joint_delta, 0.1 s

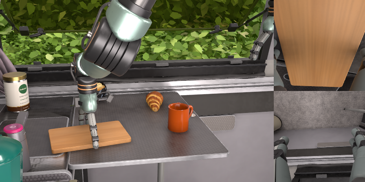R joints 27 0 87 0 -115 -90, 544 -237 974, 0 0 -100, 0 100 0, 126, tips 0 -75 146, 12 74 147, -12 74 147. L joints 0 30 74 30 -76 3, 398 458 762, 0 0 -100, -98 -20 0, 126, tips 0 91 135, 12 -89 137, -12 -89 137. Torso joints 827. Camera -525 441 1207, 94 -14 -31, -15 -99 0

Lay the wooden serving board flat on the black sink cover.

L503447535442472529500t500499500i500499500m500499500
